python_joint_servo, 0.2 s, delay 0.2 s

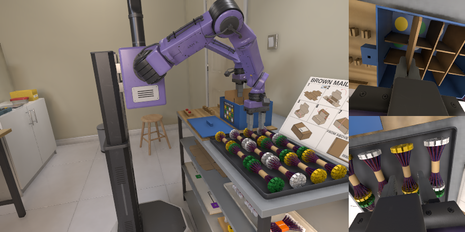R joints 126 28 25 100 -42 -54 -37, 511 -233 76, 0 0 -100, 100 -1 0, 44. L joints 123 -8 19 64 6 -71 43, 606 83 157, 0 1 -100, -1 -100 -1, 6. Torso joints 757. Base. Camera -6 -997 407, 18 94 -29, 97 -21 -7
right.servo_j([2.200, 0.487, 0.439, 1.740, -0.726, -0.937, -0.639])
right.gripper.move(0.044)
left.servo_j([2.151, -0.132, 0.334, 1.119, 0.098, -1.241, 0.747])
left.gripper.move(0.006)
torso.move(0.757)
base.move(0.000, 0.000, 0.000)

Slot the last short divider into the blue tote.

right.servo_j([2.123, 0.459, 0.427, 1.707, -0.766, -0.867, -0.639])
left.servo_j([2.026, -0.141, 0.323, 1.088, 0.022, -1.133, 0.729])
left.gripper.move(0.000)
